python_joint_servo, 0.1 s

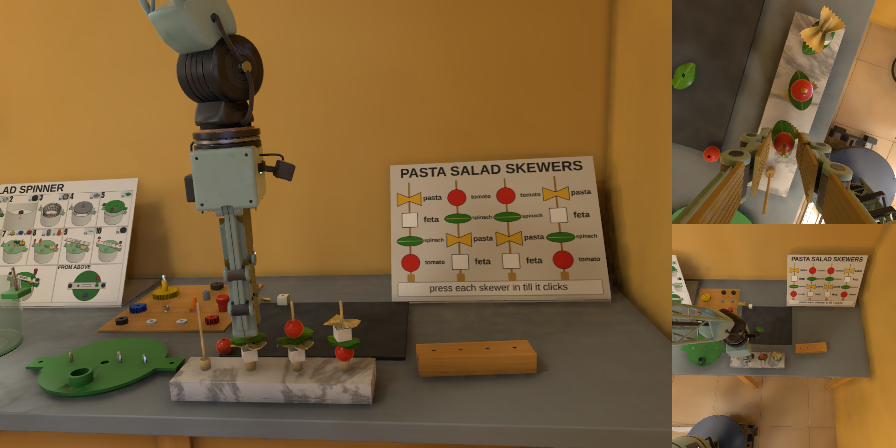R joints -24 29 123 0 28 48, 591 255 119, 0 0 -100, -40 -92 0, 34. Torso joints 155. Base. Camera 405 -496 404, 40 89 -21, 90 -42 -6
arm.servo_j([-0.427, 0.505, 2.143, -0.003, 0.493, 0.836])
arm.gripper.move(0.034)
torso.move(0.155)
base.move(0.000, 0.000, 0.000)

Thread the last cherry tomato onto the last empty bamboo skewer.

arm.servo_j([-0.427, 0.478, 2.132, -0.002, 0.531, 0.836])
